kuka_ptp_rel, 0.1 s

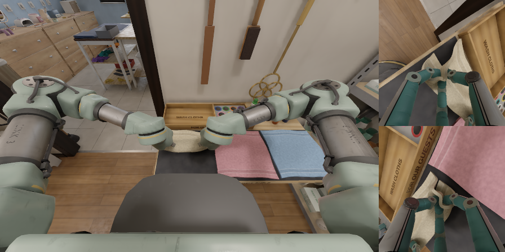R joints 91 26 -106 133 -160 106 77, 436 -85 55, 45 0 -89, -89 -1 -45, 1, tips 0 -9 143, 7 4 142, -8 -2 141. L joints 93 29 -109 135 -158 102 80, 435 106 56, 45 0 -89, 89 0 45, 2, tips 0 10 144, 8 -4 143, -7 -4 143. Torso joints 268. Base. Head 0 49. Camera 104 0 541, 66 0 -75, 0 -100 0

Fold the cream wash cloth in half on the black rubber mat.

R: PTP_REL {A1 0.05, A2 -0.38, A3 -0.90, A4 0.64, A5 -1.12, A6 0.38, A7 1.00}
R: GRIP(19.4)
L: PTP_REL {A1 -0.13, A2 -0.42, A3 -0.61, A4 0.66, A5 -1.29, A6 0.66, A7 0.71}
L: GRIP(21.3)
